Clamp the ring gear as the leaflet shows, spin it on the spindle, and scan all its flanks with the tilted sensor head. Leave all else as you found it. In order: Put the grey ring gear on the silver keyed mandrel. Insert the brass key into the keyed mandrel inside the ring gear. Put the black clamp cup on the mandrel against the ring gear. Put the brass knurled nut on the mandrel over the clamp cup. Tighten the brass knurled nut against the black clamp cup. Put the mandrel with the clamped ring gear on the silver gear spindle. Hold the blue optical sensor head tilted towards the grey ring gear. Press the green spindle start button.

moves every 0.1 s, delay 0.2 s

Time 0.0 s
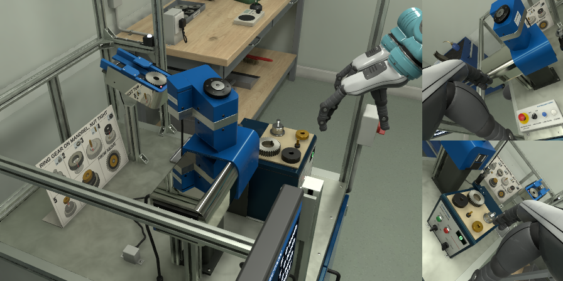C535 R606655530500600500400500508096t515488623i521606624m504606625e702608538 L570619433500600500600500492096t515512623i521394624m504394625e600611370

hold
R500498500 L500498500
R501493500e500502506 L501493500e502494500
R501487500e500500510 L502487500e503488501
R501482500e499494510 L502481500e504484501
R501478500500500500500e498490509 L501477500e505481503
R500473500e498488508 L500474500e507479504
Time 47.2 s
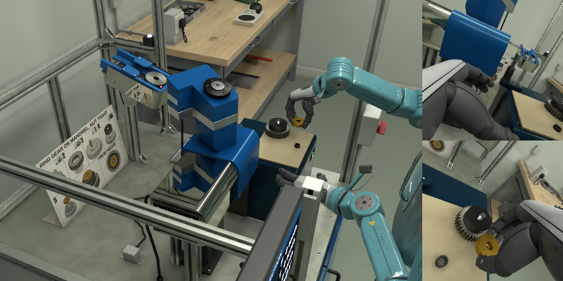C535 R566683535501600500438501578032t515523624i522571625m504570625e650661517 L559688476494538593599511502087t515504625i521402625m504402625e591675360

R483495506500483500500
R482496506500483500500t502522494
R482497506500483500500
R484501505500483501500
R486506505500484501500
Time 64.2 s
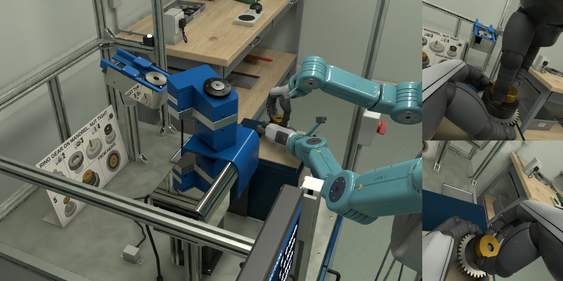C535 R552684540500600499451501587034t513522624i523570625m504571625e635656514 L553693539516542589597511478066t516495625i521418626m504409626e575658422

R500500501500495500500t500496500i500505500m500505500 L500500500t500504500i499494500m500496500
R500501500500495500500t501490499i499511499m500510500 Lt500509500i499484499m500491500
R500500500500496500500t502487500i499514500m500515501 Li499482499e496497501
R500500499500495500500t502484500i499516500m500518500 Lm500495500
R500500500500495500500t502484500i499516500m500518500 L500499499i500497500m500500499e494497500
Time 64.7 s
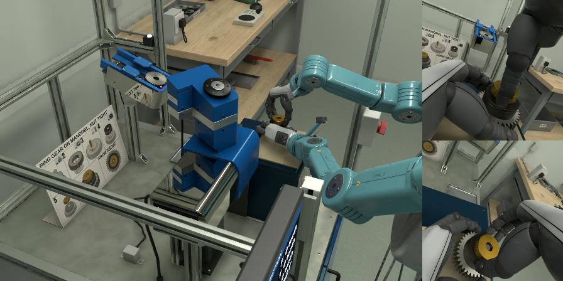C535 R552684540501600499444501583045t512516624i523576625m504577625e637656515 L552693539515542589597511479079t516501625i521410626m504404626e573657422

R500500501500493500500m500511500 L498494487i500503501e484505483
R499499500500491501500m500505500 L496487472m500501500
R499500500500493500500 L503487462500498499500
R500500500500497500500 L513490462501496500500
Ri500501500 L522495464502494500500e505518468
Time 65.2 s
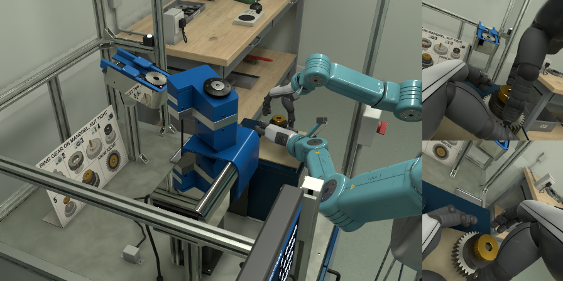C535 R552684540500600500433500575086t515496624i521597625m504598625e639656517 L551690531514542589597511479091t516506624i521400626m504400625e565660411

L528498466502492500500e513518473
L531499467502491500500e519518476
L531500466503491500500e523517477
L531500466503491500500e524515478
L530500467502491500500e524513480
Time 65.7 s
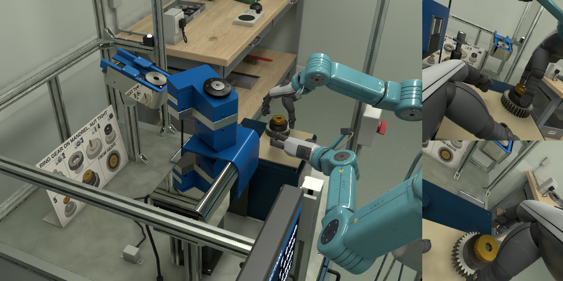C535 R552684541500600500433500574087t515496624i521598625m504598625e639656518 L562688514504541591599511491090t516506624i521400626m504401626e569668398

L520499478502494500500
L508499492501497500500
hold
hold
R500508500
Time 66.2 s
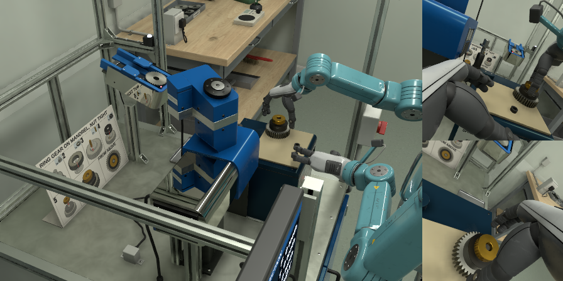C535 R552684541500600500433500574087t515496624i521598625m504598625e639656517 L573687501493538592599511503090t516506624i521400626m504401626e578673390

R500516499500501500500
R501520499 L500500500
R500518500
R500511500
hold
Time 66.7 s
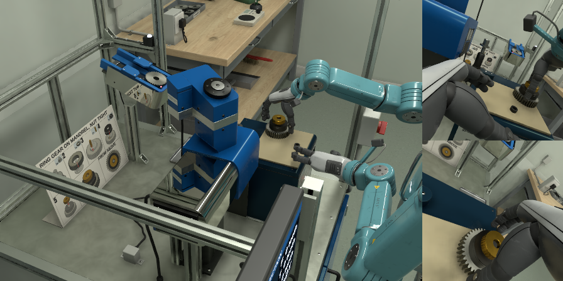C535 R552691540501600500433501574087t515496624i521598625m504598625e640658516 L573687501493538592599511503090t516506624i521400626m504401626e578673390

hold
hold
Rt500507500i500493500m500495500
Rt500513500i500488500m500489500
Rt500513500i500487500m500488500
Rt500501500i500494500m500490500
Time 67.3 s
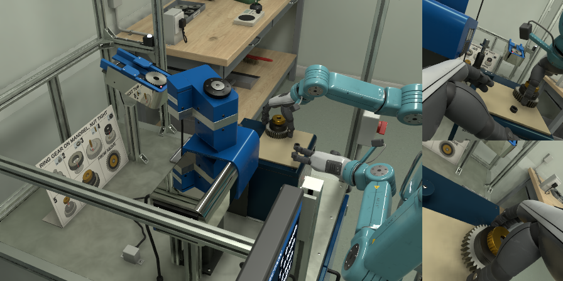C535 R552692540500600500433501574081t515499624i521594625m504596625e640658515 L573687501493538592599511503090t516506624i521400626m504401626e578673390

Ri500499500m500499500
Rt500514500i499492500m500498499
Rt501528499i499485500m500495499
Rt502536496i499479499m500491499
R500494500m500490499
R499484500i499478499
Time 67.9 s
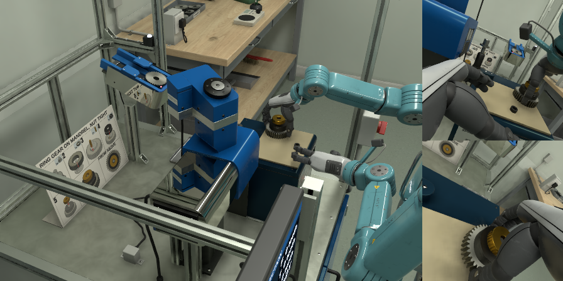C535 R552692540500600500433501574069t515504624i521588625m504588625e640658515 L573687501493538592599511503090t516506624i521400626m504401626e578673390

R495473498500499500500i499477498
R490465491500495501500m501489499
R486461485500492500500
R482462481500490500500
R479464478500489500500
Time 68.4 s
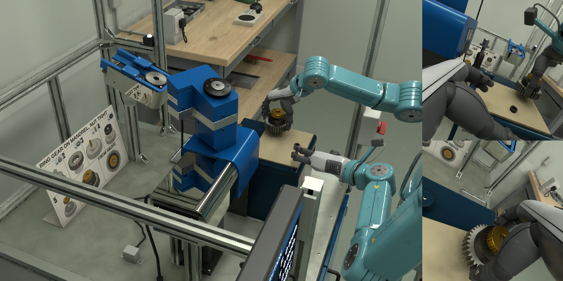C535 R550684539501600499431501572068t515505625i521589625m504588625e638656517 L573687501493538592599511503090t516506624i521400626m504401626e578673390

R479466477500488500500e480479506
R478467477500488500500e481476508
R479470479500488501500e481478503
R478478477500489501500e481484495
R477486476500491500500e480487490
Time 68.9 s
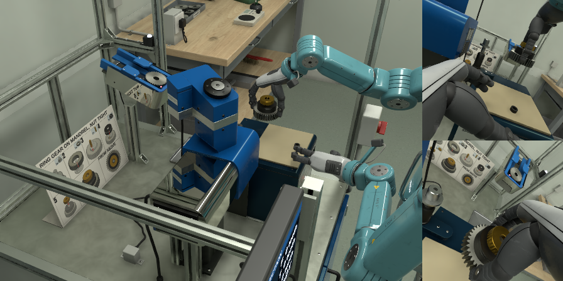C535 R538666527501600500417501555068t515505625i521589625m504588626e625644518 L573687501493538592599511503090t516506624i521400626m504401626e578673390

R476494475500491500500e481490487
R476497475500492501500e483490486
R476499474500492501500
R477500474500492500500
R482499480500493500500
